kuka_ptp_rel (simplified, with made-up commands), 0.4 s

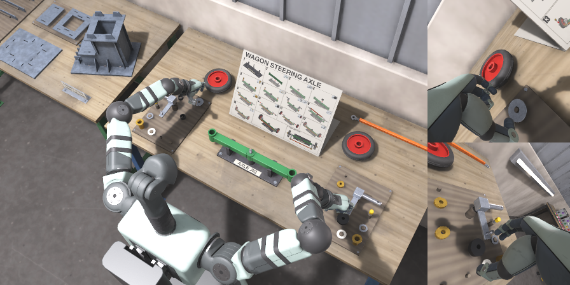R joints 145 44 28 117 72 10 21, 468 -387 109, 1 0 -100, 58 -81 0, 56, tips 12 5 104, 19 73 105, 5 74 105, -9 34 56. L joints 112 40 44 69 33 -6 -53, 657 344 47, 0 -1 -100, -100 0 0, 32, tips 13 -9 91, 13 -70 92, 5 -36 62, -8 -34 55. Torso joints 706. Base. Camera -227 -553 1743, 37 36 -86, 55 -83 -11

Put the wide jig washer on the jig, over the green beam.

R: PTP_REL {A1 -2.19, A2 -10.88, A3 -5.83, A4 -6.67, A5 -1.72, A6 -10.41, A7 14.67}
L: PTP_REL {A1 -0.19, A2 0.01, A3 -0.01, A4 -0.03, A5 -0.17, A6 0.09, A7 -0.01}
